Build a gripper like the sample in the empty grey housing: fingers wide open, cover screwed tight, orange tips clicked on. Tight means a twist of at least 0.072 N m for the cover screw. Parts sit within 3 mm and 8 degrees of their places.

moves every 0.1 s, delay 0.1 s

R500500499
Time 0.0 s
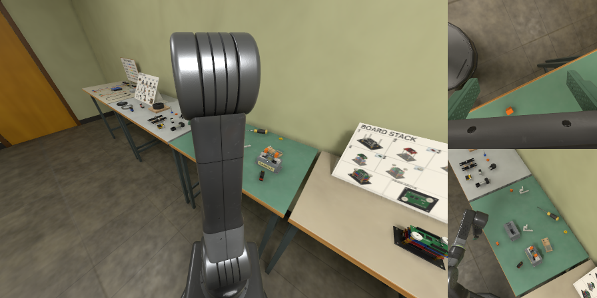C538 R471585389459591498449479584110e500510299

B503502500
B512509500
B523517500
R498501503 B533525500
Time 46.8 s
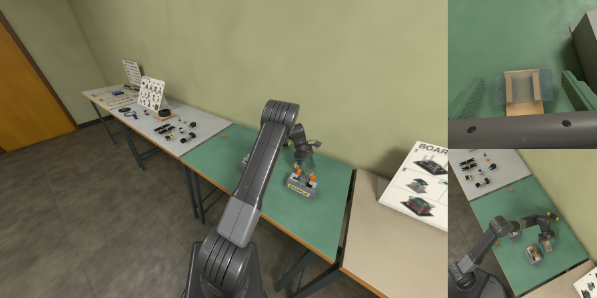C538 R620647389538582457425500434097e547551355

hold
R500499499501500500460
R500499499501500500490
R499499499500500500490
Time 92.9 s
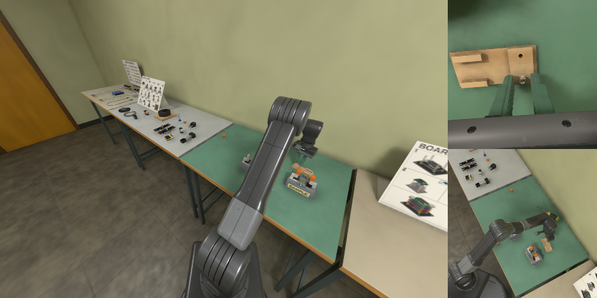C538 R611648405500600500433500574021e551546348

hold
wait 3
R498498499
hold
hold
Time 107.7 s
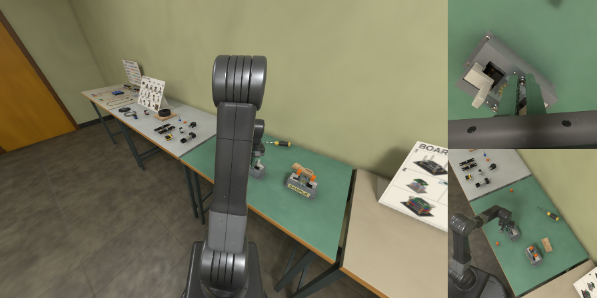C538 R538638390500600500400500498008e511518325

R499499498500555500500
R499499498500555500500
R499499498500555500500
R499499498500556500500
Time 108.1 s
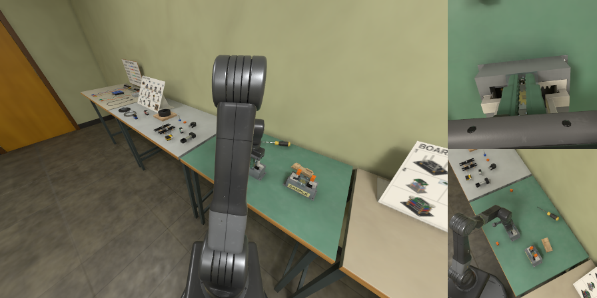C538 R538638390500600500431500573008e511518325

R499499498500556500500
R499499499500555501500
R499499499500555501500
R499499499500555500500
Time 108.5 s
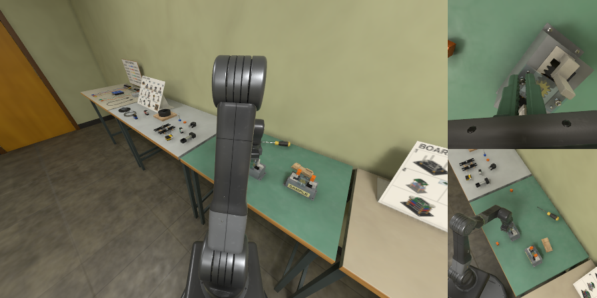C538 R538638390500600500508500600008e511518326

R499499499500555500500
R499499499500555500500
R499499499500555500500
R499499499500555500500
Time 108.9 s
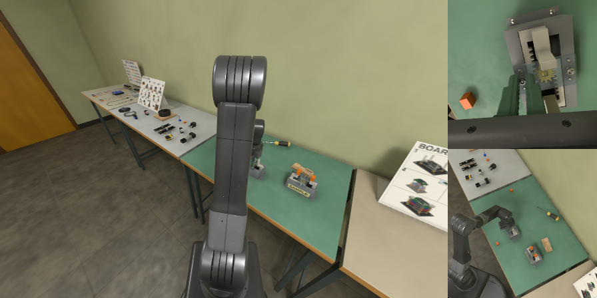C538 R538638390500600500579500561008e511518326

R499499499500543500500
R499499499500521500500
hold
hold
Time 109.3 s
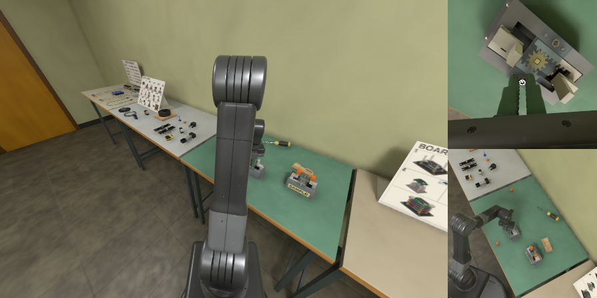C538 R538638390500600500600500505008e511518326

R500499499500500500510
R500499499500500500509
hold
hold
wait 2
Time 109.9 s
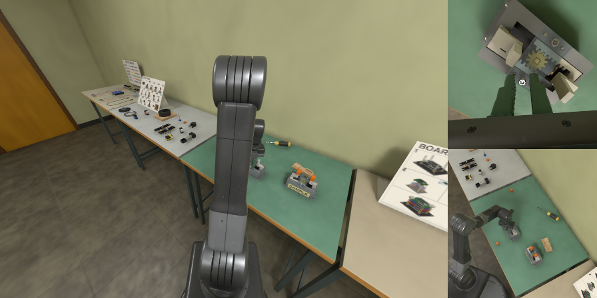C538 R538638390500600499600500505017e511518326

R499499499501496500500
R499499499501477500500
R500499499500456500500
R500500499500447500500
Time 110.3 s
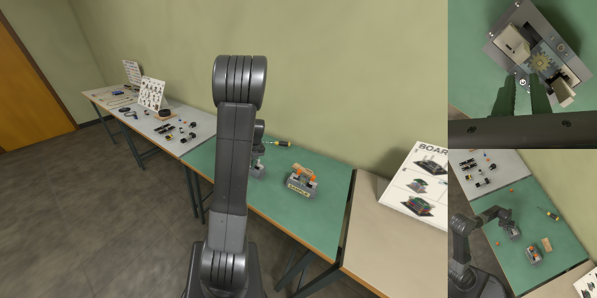C538 R538638390500600500596500529017e511518325

R500500499500445500500
R499499499500444500500
R499499500500445500500
R500499500500445500500
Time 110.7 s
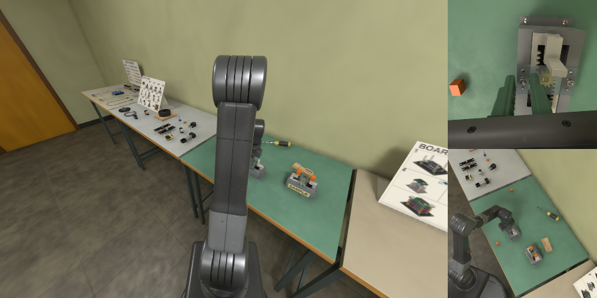C538 R538638390500600500534500594017e511518326

R500500499500445500500
R500500499500445500500
R500499499500445500500
R500499499500444500500
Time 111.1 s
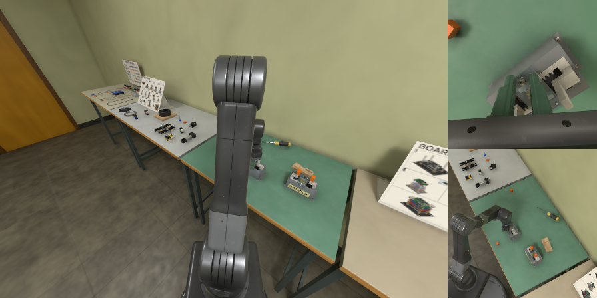C538 R538638390500600500453500588017e511518326

R500499499500444500500
R499500499500445500500
R499500499500445500500
R500499499500445500500
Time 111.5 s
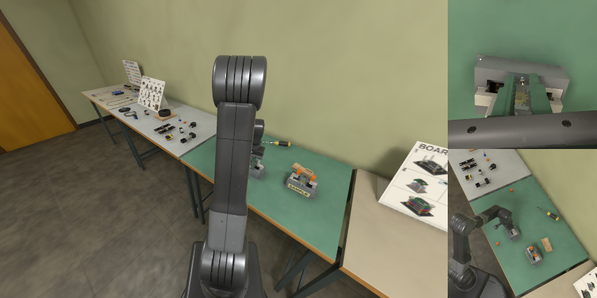C538 R538638390500600500403500523017e511518326

R500499499500445500500
R500499499500445500500
R499499499500445500500
R500499499500445500500
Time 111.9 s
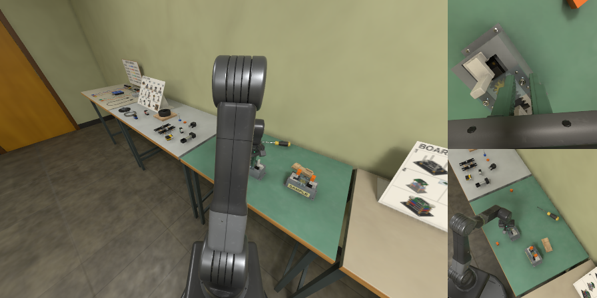C538 R538638390500600500412500452017e511518326

R500500499500445500500
R500500499500445500500
R499499499500444500500
R499499499500444500500
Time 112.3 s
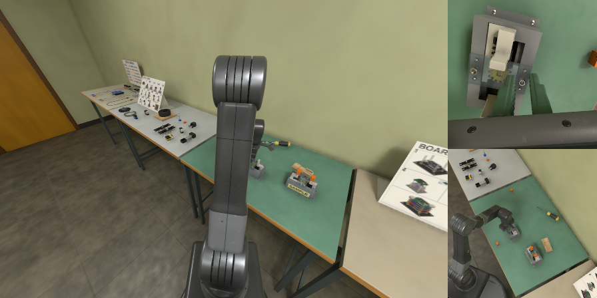C538 R538638390500600500476500403017e511518326

R500499499500445500500
R500500499500445500500
R500500499500445500500
R500499499500445500500
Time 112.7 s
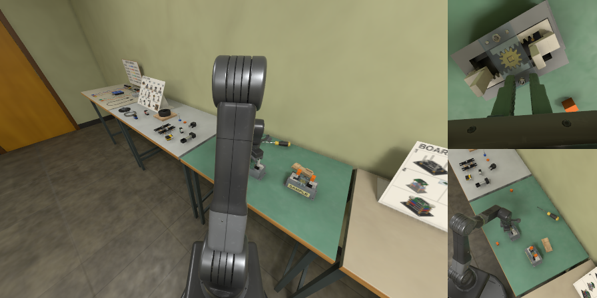C538 R538638390500600499565499424017e511518326

R500499499500449501500
R500499499501468501500
R500500499501489500500
R499499499
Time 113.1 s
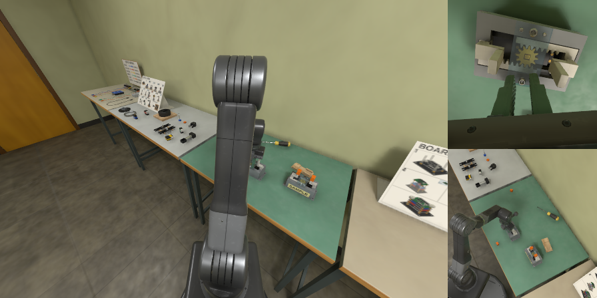C538 R538638390500600500593500464017e511518325

R499499499500500500483
hold
hold
hold
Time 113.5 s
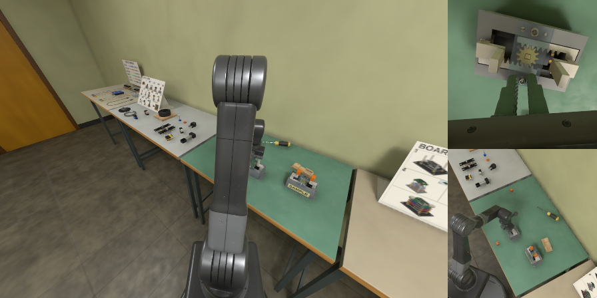C538 R538638390500600500593500464009e511518325

R500500499500504500500
R500500499500523500500
R500500499500544500500
R500500499500553500500
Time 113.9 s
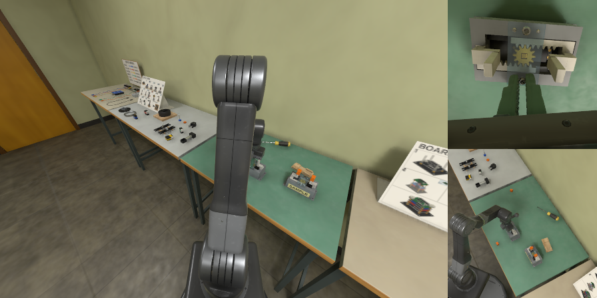C538 R538638390500600500582500443008e511518325

R500500499500555500500
R500500499500555500500
R500499499499555500500
R500499499499556500500
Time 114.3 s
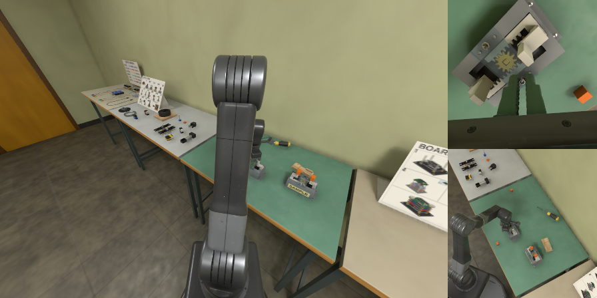C538 R538638390500600500513500401008e511518325

R500499499500556500500
R500499499500555499500
R500499498500555500500
R500499498500555500500
